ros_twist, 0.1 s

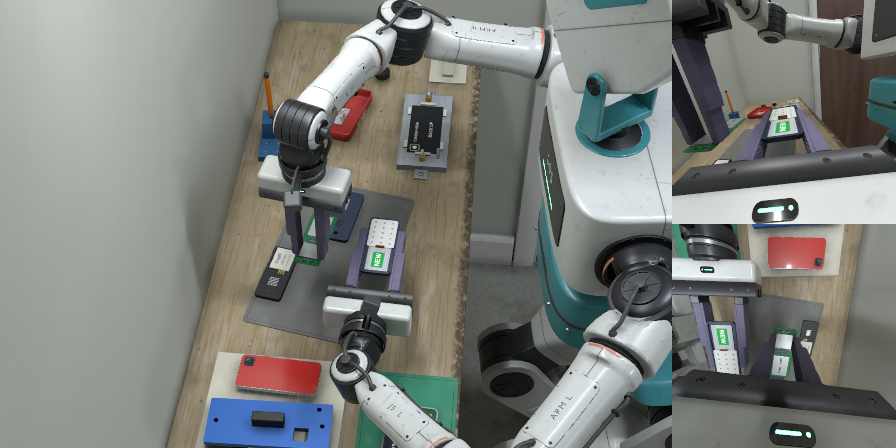R 502 2 128, 0 0 -100, 96 -29 0, 29. L 390 -21 113, -18 -98 0, -98 18 0, 47. Base. Camera 414 1107 1428, 3 -66 -75, -100 0 -4

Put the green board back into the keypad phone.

right_twist: {linear: {x: -0.157, y: 0.041, z: 0.093}, angular: {x: 0.00, y: -0.02, z: 0.16}}
right_gripper: {position: 0.025}
left_twist: {linear: {x: 0.000, y: 0.000, z: 0.000}, angular: {x: 0.00, y: 0.00, z: 0.00}}
left_gripper: {position: 0.037}
cmd_vel: {linear: {x: 0.000, y: 0.000}, angular: {z: 0.00}}
